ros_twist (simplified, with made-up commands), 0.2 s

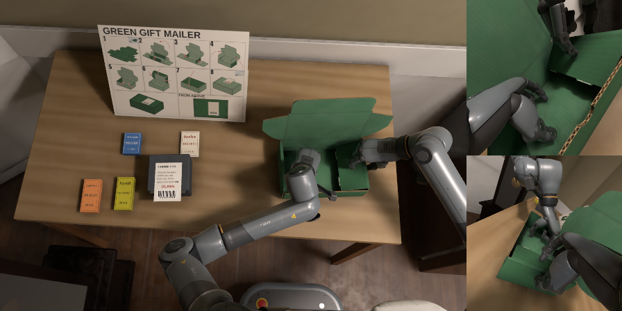R 523 -134 71, -1 17 -99, 16 97 16, 17, tips 17 23 123, 25 67 124, 6 44 70, -13 41 63. L 520 11 18, 0 -1 -100, -96 29 -1, 37, tips 15 -9 123, 27 -81 124, 6 -44 73, -13 -40 65. Base. Camera 124 204 1213, 35 2 -94, 3 -100 -2

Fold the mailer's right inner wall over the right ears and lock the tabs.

right_twist: {linear: {x: 0.003, y: 0.002, z: -0.019}, angular: {x: -0.64, y: -0.03, z: -0.24}}
right_gripper: {position: 0.002}
right_thumb: {thumb_x: -0.005, thumb_y: -0.009, thumb_z: 0.003}
right_index: {index_x: -0.002, index_y: 0.011, index_z: 0.006}
right_middle: {middle_x: 0.000, middle_y: 0.000, middle_z: -0.009}
right_ring: {ring_x: 0.000, ring_y: -0.005, ring_z: -0.007}
left_twist: {linear: {x: 0.000, y: 0.000, z: 0.000}, angular: {x: 0.00, y: 0.00, z: 0.00}}
left_gripper: {position: 0.034}
left_thumb: {thumb_x: 0.000, thumb_y: 0.000, thumb_z: 0.000}
left_index: {index_x: 0.000, index_y: 0.000, index_z: 0.000}
left_middle: {middle_x: 0.000, middle_y: 0.000, middle_z: 0.000}
left_ring: {ring_x: 0.000, ring_y: 0.000, ring_z: 0.000}
cmd_vel: {linear: {x: 0.000, y: 0.000}, angular: {z: 0.00}}
